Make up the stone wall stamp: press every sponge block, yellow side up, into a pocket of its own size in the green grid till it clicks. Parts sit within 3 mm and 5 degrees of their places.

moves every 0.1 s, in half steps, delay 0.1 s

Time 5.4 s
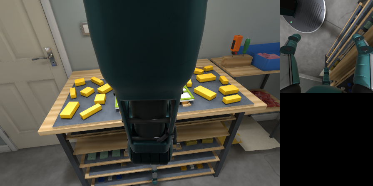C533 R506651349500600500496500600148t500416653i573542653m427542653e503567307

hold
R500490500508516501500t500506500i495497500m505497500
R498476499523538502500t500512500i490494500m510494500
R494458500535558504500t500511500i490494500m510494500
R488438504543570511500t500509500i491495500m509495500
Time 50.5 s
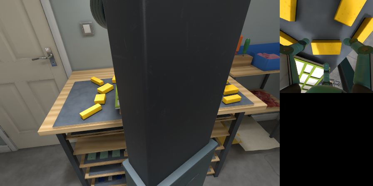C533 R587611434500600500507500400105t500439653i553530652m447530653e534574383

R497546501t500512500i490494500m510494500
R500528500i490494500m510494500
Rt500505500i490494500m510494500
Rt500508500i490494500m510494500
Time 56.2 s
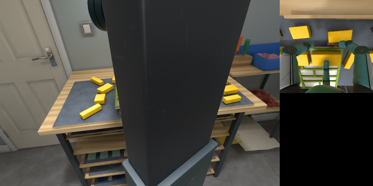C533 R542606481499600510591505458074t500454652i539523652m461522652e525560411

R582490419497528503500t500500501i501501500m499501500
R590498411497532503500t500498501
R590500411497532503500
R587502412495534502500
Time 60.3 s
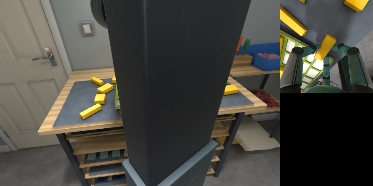C533 R569606433497599510512510401038t500471653i523513652m477513652e522583378

R380500554508506507500i497495498m503495498
R382502555509504505500i497495499m503495499
R387502553509500503500i497495499m503495499
R395502549508496503500i497495499m503495499
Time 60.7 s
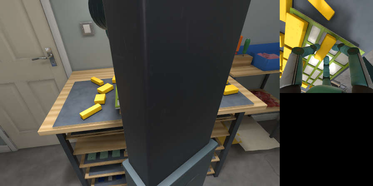C533 R543606445494598517508517402038t500471653i523513652m477513652e508588377

R419504536506494502500i497495498m503495498
R446504525504496501500i498495498m503495498
R474502512i498495498m503495498
R492500504502498501500i498495499m503495499
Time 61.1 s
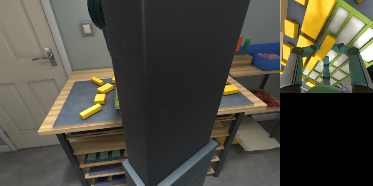C533 R527607452493598520510520403038t500471653i523513652m477513652e502589377

Ri498495499m503495499
Ri498495499m503495499
Ri498495499m503495499
Ri498495499m503495499
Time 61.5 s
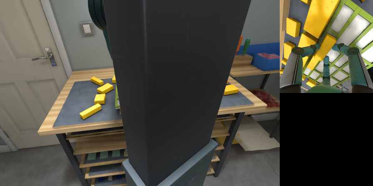C533 R527607452492598520511521403038t500471653i523513652m477513653e502589376

R500502500t500509497i498495499m503495498
R500508500502500501500i498495499m503495498
R499512502503500503500i498495499m503495498
R499512502i498495498m503495498
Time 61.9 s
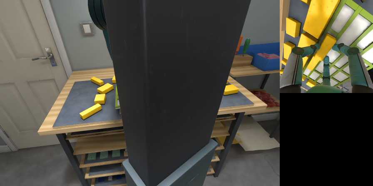C533 R527608452491597521511522403038t500471653i523513652m477513652e502590375

R502510501i498495498m503495498
R503506497i498495499m503495499
R504504495501500498500i498495499m503495499
R501504496502502494500i498495499m503495499
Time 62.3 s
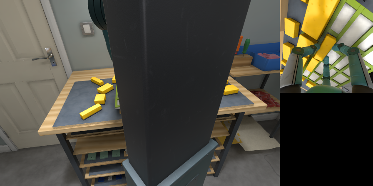C533 R527610452491597522511523403038t500471653i523513652m477513653e502590375

R496506499502502490500i498495498m503495498
Rt500508497i494496497m507496497
hold
hold
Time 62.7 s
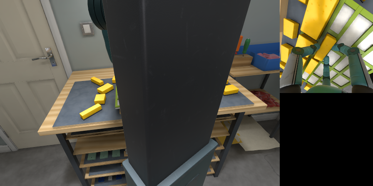C533 R527611452496597523511523403037t500471653i522513651m478513652e500590373

hold
Rt500504499i498499499m502499499
R499502497t500501500i500500501m499500500
Rt500499500i501501500
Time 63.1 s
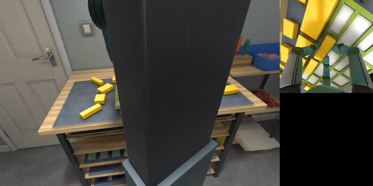C533 R527611452496597523511523403038t500469653i523513652m478513652e500590373

Rt500499500i502501500m498501500
Rt500499499m498501500
R500496500t500498499i503502500m497502500
R500480500i502501500
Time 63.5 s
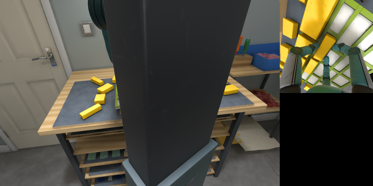C533 R527611452496597522511523403043t500467653i525514652m475514652e500591373

R501464503t500499500
R500468513m498501500
R497484525501500498500t500501500i501501500
R494498534i502501501
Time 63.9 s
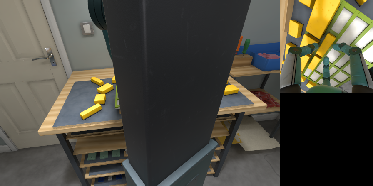C533 R527605454496597523511523403047t500466653i526515652m473515652e502589377

R495506538501500498500t500502500
R497512526
R498516510
R500512500
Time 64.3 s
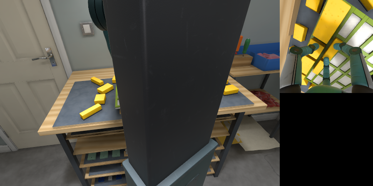C533 R526607460497597523511523403047t500468653i527516652m473516652e502588380

Rm499500501
hold
hold
R493492525494488498500t500495500i506504501m494504501
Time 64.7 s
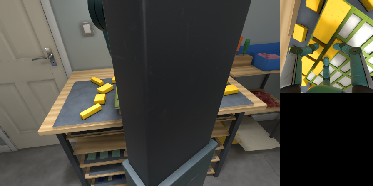C533 R526607460498597523511523403046t500468653i527516652m473516652e502588380

R485478554489472494500i507504501m493504501
R476480589484452490500
R471494609479438488500i501501500m499501500
R473504605480440491500
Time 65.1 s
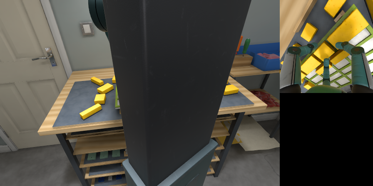C533 R521604476499599510543510410059t500463653i533519653m467519653e507578400

R475512593483448494500
R479522569488462498500
R487530542494478500500
R495528519498490499500
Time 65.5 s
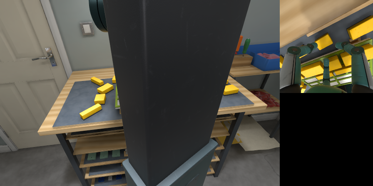C533 R517609491500600499567500426059t500463653i533519653m467519653e509563416

R498514506
R500504500
hold
hold
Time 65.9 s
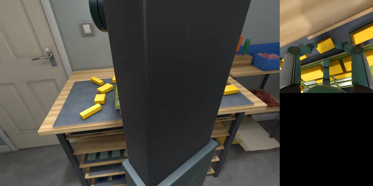C533 R517611492500600500568500427059t500463653i533519653m467519653e508563417

hold
R500514500500502500500
R501530498500504500500
R501536498500504500500
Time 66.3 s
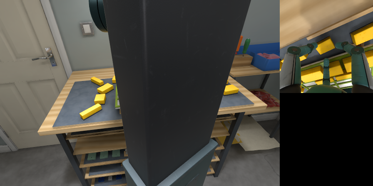C533 R517614492500600500567500426059t500463653i533519653m467519653e508563416

R501534498
R500526500
R500516500
R500506500
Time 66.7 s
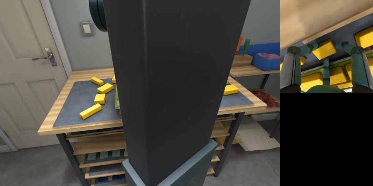C533 R517619492500600500566500425058t500463653i533519653m467519653e508564416

hold
hold
Rt500504500i497498500m503499500
Rt500509500i492495500m507496500
Rt500513500i489494500m510494500
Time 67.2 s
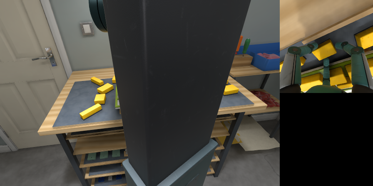C533 R517620491500600499566499425051t500467653i530517653m471517653e508564416

Rt500513500i489493500m511494500
Rt500503498i496498498m504498498
Rt500506496i492495495m508495495
R500496500
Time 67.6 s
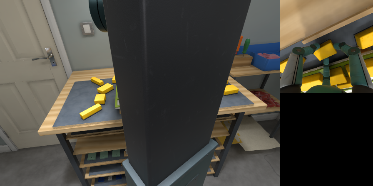C533 R517620491500600500566500425047t500469653i528516653m472516653e508564416

R500464494i493496497m508496497
R502430484502500501500
R505412457506502502500
R507414428507502505500
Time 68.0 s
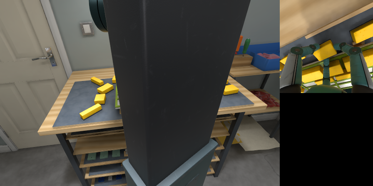C533 R518607487500600502566502425046t500469653i527516652m472516652e508567413

R509444399509502505500
R511474383511504506500
R510494372512506509500
R512502373512506509500
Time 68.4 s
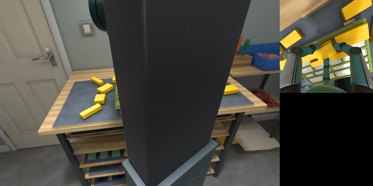C533 R520599464495599512563512424046t500469653i527516652m472516652e509581395

R511510381510506508500
R508520396508506507500
R505532434504504506500
R503538469
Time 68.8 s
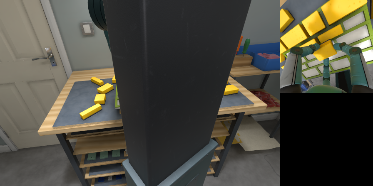C533 R521603443491598519559520422046t500469653i527516652m472516652e505589376

R501526492
hold
hold
hold
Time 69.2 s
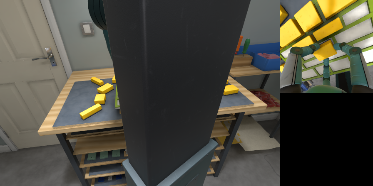C533 R522606442491598518559520422046t500469653i527516652m472516652e503590374

R501508498502504501500
R501518498506504502500
R501518498
R500510500
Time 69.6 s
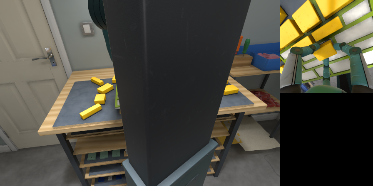C533 R522609442490597521558523422046t500469653i527516652m472516652e502591372

R503506499
R506504496501502498500
R501504496501502492500
R497504497502502488500
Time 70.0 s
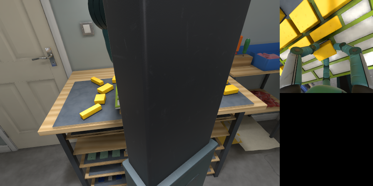C533 R522610441493597521558522421046t500469653i527516652m472516652e501591370

R497504497501502492500
R499502497
hold
hold
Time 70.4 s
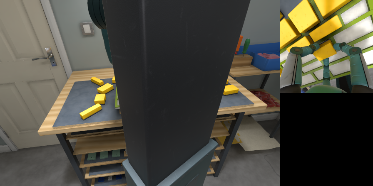C533 R522610441496597522558520421046t500469653i527516652m473516652e499591369

R499502497499500497500t500503499i497499499m503498499
Rt500501500i500500501m501500500
Rt500499500i501500500m499501500
Rt500499500i501501500m498501500
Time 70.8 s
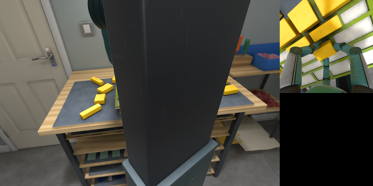C533 R522610441498598522558519421048t500467653i528516653m472516652e499591369

Rt500498500i502501500m498501500
R500496500i502501500m498501500
R500478500t500499500
R501462503
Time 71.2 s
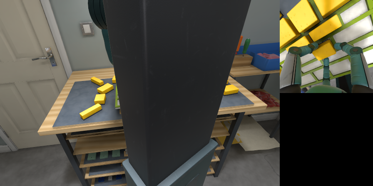C533 R522609441497598522558519421053t500465653i530517653m470517652e500591370

R503468516501500503500
R506484532t500500499
R508498543500500500500
R508504548
